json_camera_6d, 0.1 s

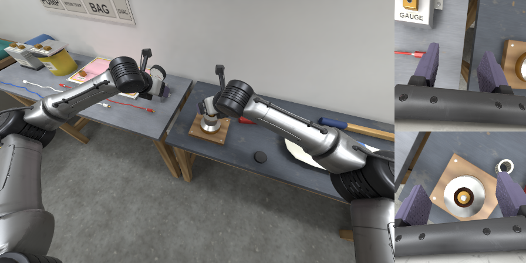R 56 -99 517, -23 -10 97, 94 -30 19, 94. L -153 -165 548, 23 -7 97, 93 30 -20, 56. Base. Head 21 57. Camera 530, 0 -54 -84
{"right": {"position": [0.056, -0.099, 0.517], "rotation": [-0.269, -0.950, -0.161, 0.936, -0.297, 0.189], "gripper": 0.094}, "left": {"position": [-0.153, -0.165, 0.548], "rotation": [0.281, -0.951, -0.131, 0.932, 0.303, -0.200], "gripper": 0.056}, "base": [0.000, 0.000, 0.000], "head": [0.364, 1.002]}

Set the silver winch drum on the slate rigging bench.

{"right": {"position": [0.056, -0.097, 0.520], "rotation": [-0.270, -0.949, -0.165, 0.936, -0.299, 0.187], "gripper": 0.094}, "left": {"position": [-0.152, -0.165, 0.548], "rotation": [0.281, -0.951, -0.131, 0.932, 0.303, -0.201], "gripper": 0.056}, "base": [0.000, 0.000, 0.000], "head": [0.362, 1.000]}
